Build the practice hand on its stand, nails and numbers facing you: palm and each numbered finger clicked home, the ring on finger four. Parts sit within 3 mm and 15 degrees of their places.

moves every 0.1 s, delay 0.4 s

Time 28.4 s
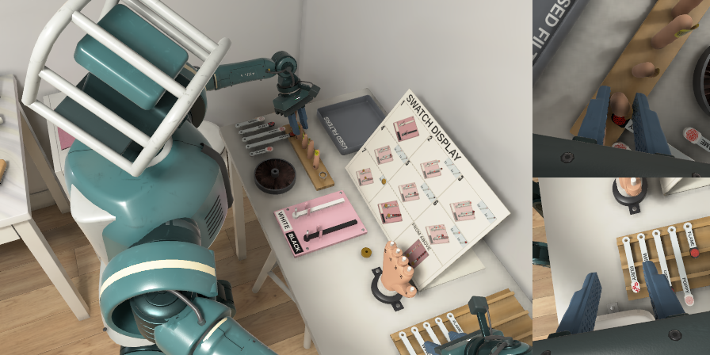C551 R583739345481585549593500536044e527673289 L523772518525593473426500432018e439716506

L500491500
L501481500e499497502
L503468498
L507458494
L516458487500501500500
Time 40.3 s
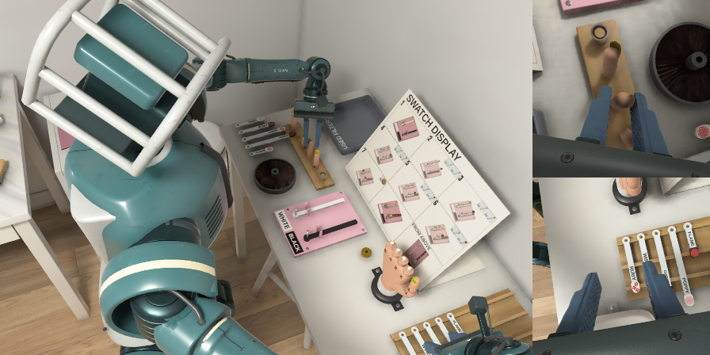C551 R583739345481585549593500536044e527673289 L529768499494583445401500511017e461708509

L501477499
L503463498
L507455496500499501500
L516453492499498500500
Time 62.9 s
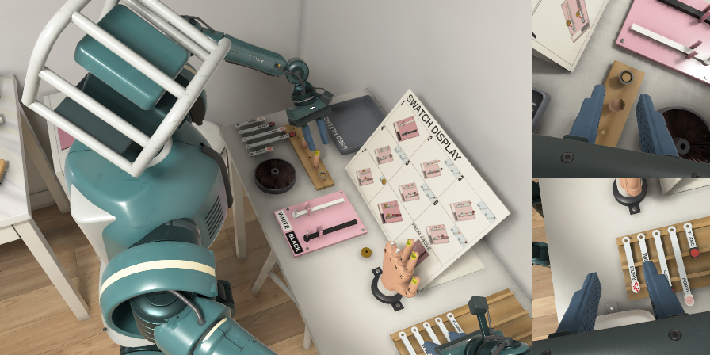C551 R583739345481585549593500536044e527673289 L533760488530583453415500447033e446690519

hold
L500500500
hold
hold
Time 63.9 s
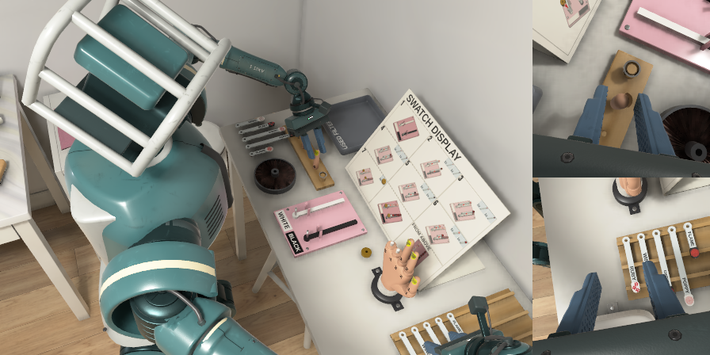C551 R583739345481585549593500536044e527673289 L533767488530583454416500446020e446693518

L500492500
L500482500
L502469497500501500500
L504461491
L509464479500503501500
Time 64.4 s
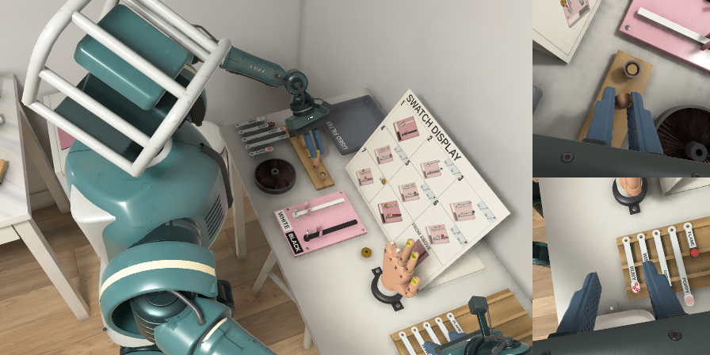C551 R583739345481585549593500536044e527673289 L533767488530583454416500446014e446693518

L514471466500506501500
L518477457499507500500
L520480454499507500500
L520481453500507500500
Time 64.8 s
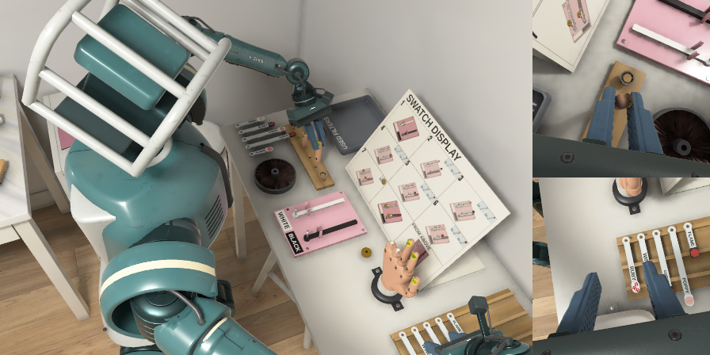C551 R583739345481585549593500536044e527673289 L534753486530584454415501447014e446688520

L521481452500507500500
L520481453500507500500
L520481453499508500500
L520481454499508500500
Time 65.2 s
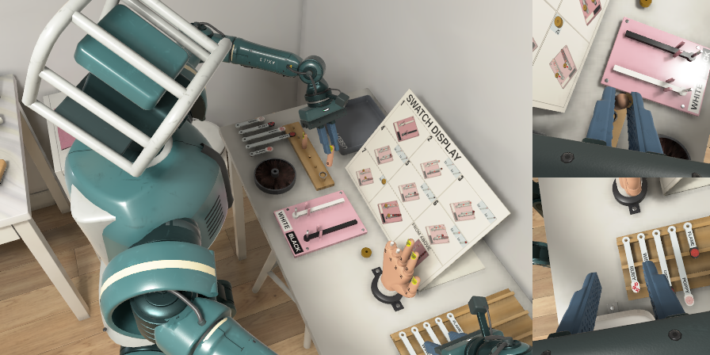C551 R583739345481585549593500536044e527673289 L542743468524583451410500456014e458696516

L520480453500507499500
L520480453500507499500
L520481454500507500500
L520481454500507500500
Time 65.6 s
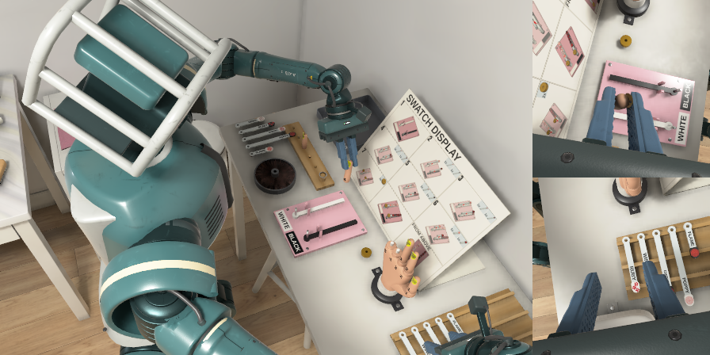C551 R583739345481585549593500536044e527673289 L550735448518583448406500466014e475701508

L520481453500507500500
L520480454500507500500
L519482455500507500500
L517488459500506499500
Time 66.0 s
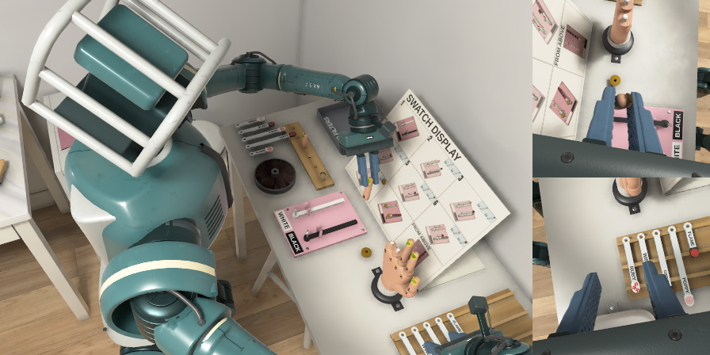C551 R583739345481585549593500536044e527673289 L559727429513584447403500476014e493701496

L514496465500505499500
L510507473
L507517481500501500500
L503519488
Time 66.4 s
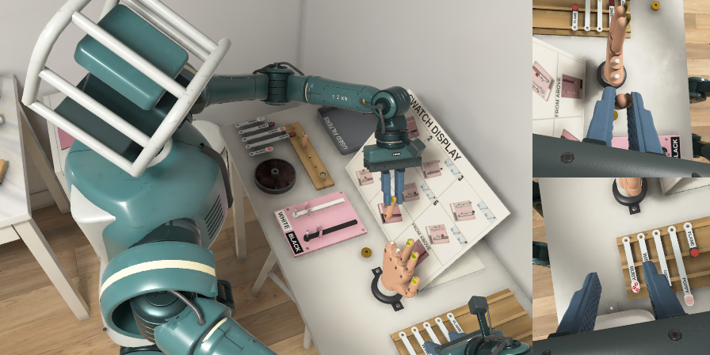C551 R583739345481585549593500536044e527673289 L567719409507584446401500487014e508697480

L501516494
L500509497
hold
hold
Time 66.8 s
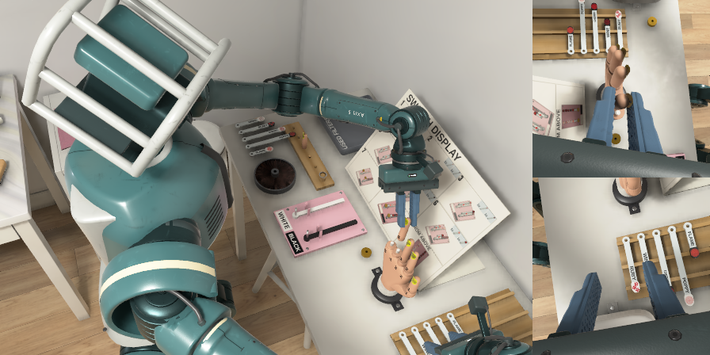C551 R583739345481585549593500536044e527673289 L571722399505584446400500491014e511697474

hold
L500500501
hold
hold
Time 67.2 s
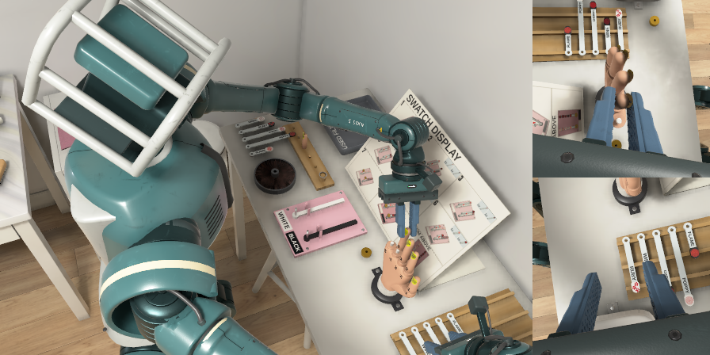C551 R583739345481585549593500536044e527673289 L571726397505584446400500491014e511699472

hold
L499500500
L498501499
L497502499
L498504499
L500505500
L500506500500501500500
L500506500
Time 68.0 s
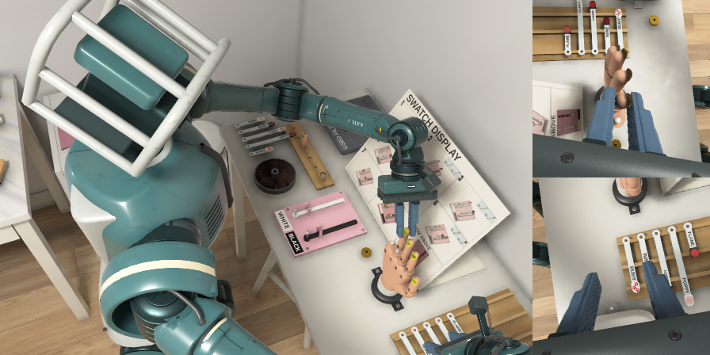C551 R583739345481585549593500536044e527673289 L570727397505584445400500490014e510699473

L500507500
L500506500
L500506500
L500506500
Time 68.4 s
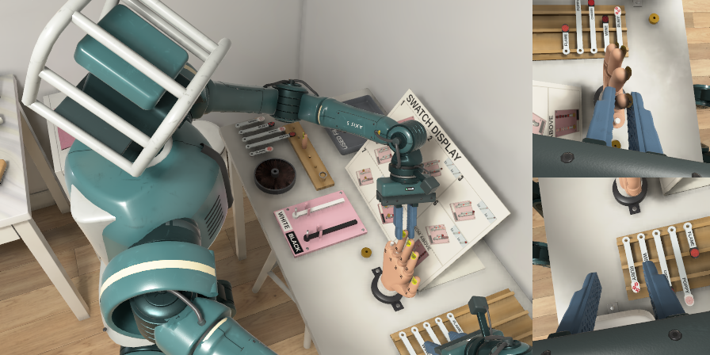C551 R583739345481585549593500536044e527673289 L570729397505584445400500491014e510700473

L500509500
L500511500
L500514500
L501515500
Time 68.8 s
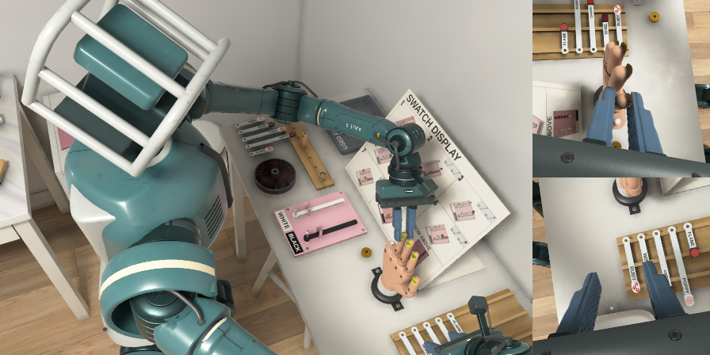C551 R583739345481585549593500536044e527673289 L570730397505583445400501491014e510701473

L501501500500500500500
hold
hold
hold
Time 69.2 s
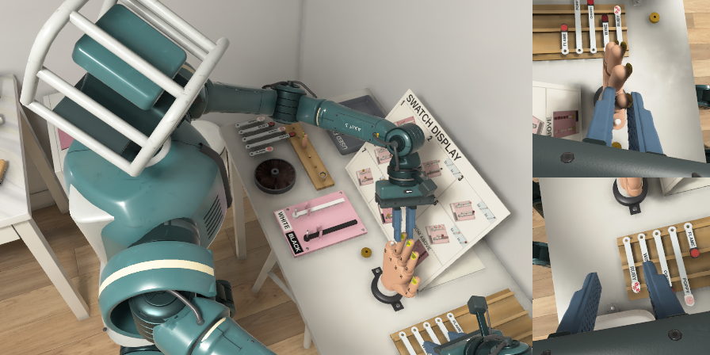C551 R582739345481585549593500536044e527673289 L570730397505583444400501491014e509701473

hold
hold
L501499500501499500500
L501497500
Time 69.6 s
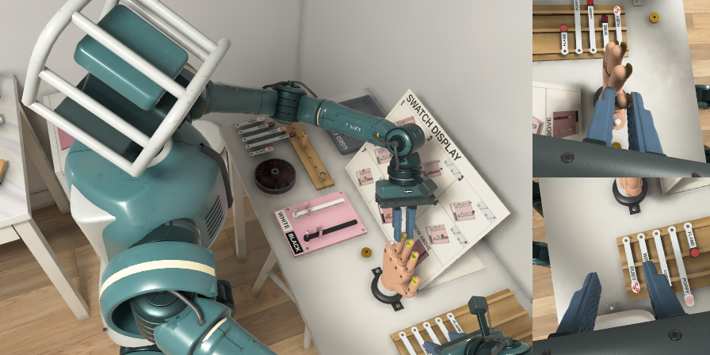C551 R583739345481585549593500536044e527673289 L570730397505583444400501492014e509701473

L501496500
hold
hold
L500500500500500500500
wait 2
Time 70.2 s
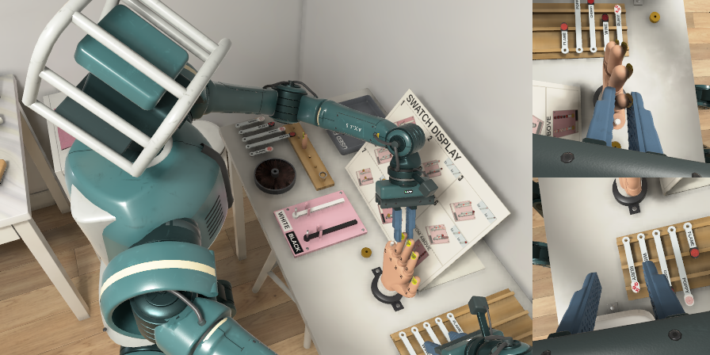C551 R583739345481585549593500536044e527673289 L570730397505583445400500491014e510701473

hold
L500500500500500500513
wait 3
L499496502
L499485507
L498477516500500500504
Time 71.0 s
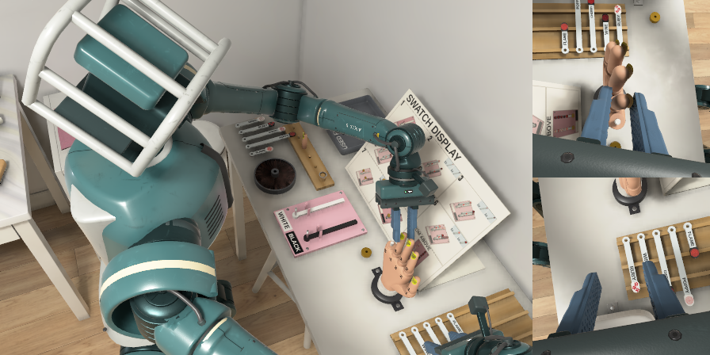C551 R583739345481585549593500536044e527673289 L570730397505583445400500491027e510701473

L493480527500501500500
L488490537
L484503544500501500500
L481514546500502500500
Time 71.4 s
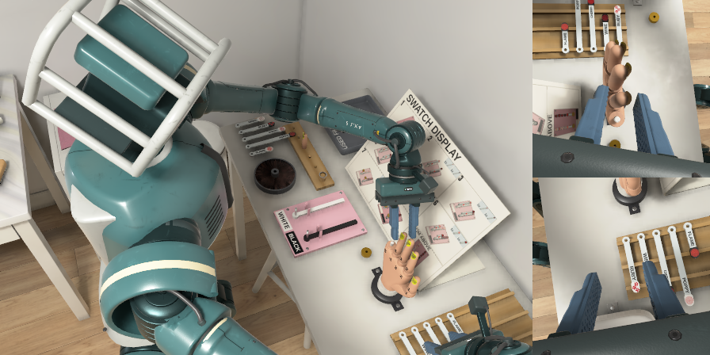C551 R583739345481585549593500536044e527673289 L570726399505583445400501491029e509698475

L480518547
L480518548500502501500
L480518548
L480518548500502501500
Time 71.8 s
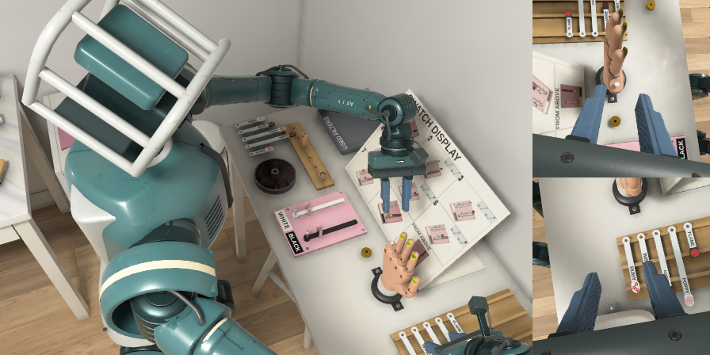C551 R583739345481585549593500536044e527673289 L565724415505584445400501492031e501699489

L480518548500502500500
L480518548500502500500
L480518548
L480518549500501501500
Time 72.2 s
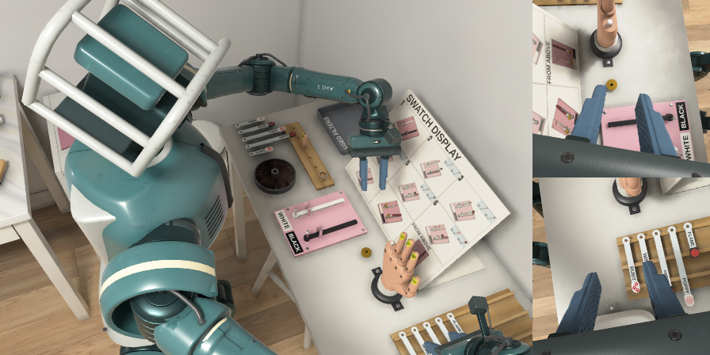C551 R583739345481585549593500536044e527673289 L556732436503583445400500495031e487701501

L480518548500502500500
L480518548500502500500
L479518548501502500500
L480517548
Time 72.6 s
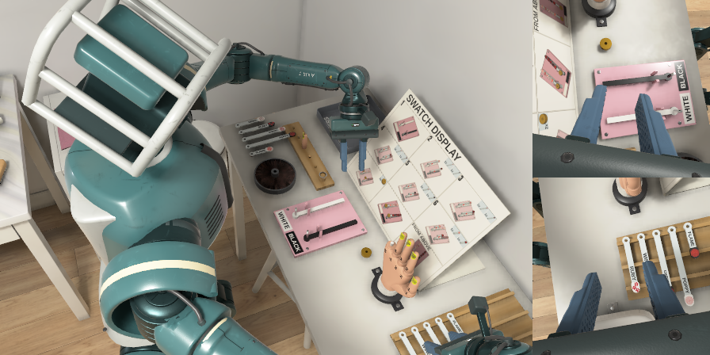C551 R583739345481585549593500536044e527673289 L549738454502583445400501497031e476700508

L480517548500501501500
L480518548500502501500
L480518548
L480519546501502500500
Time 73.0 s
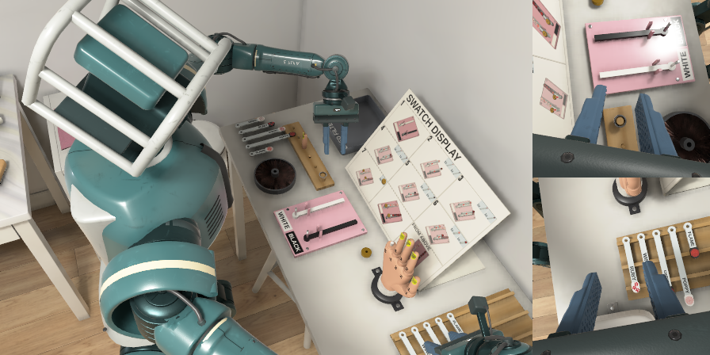C551 R583739345481585549593500536044e527673289 L539747476501583444400501500031e462696515

L483521540
L487525530
L491529518500501500500
L495531509
